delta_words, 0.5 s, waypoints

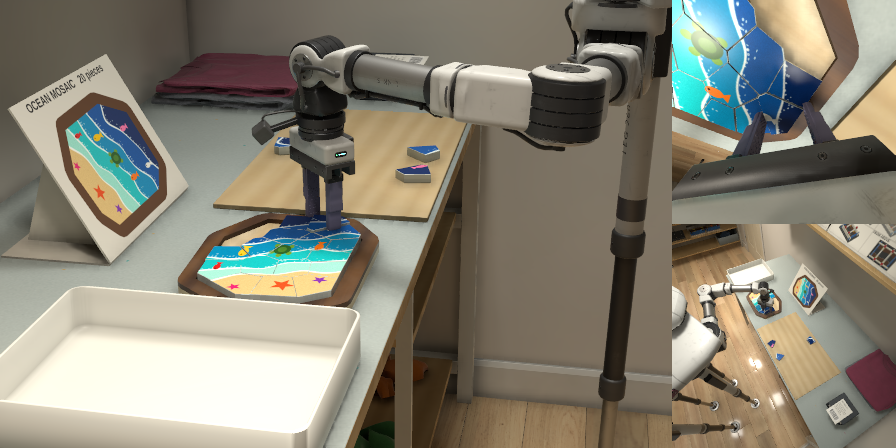R -28 585 1505, 0 100 0, -49 0 87, 53. Base. Camera 626, -1 37 93, 100 2 0

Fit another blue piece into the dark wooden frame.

R left 1 up 7 away 1 open 15 B500500500
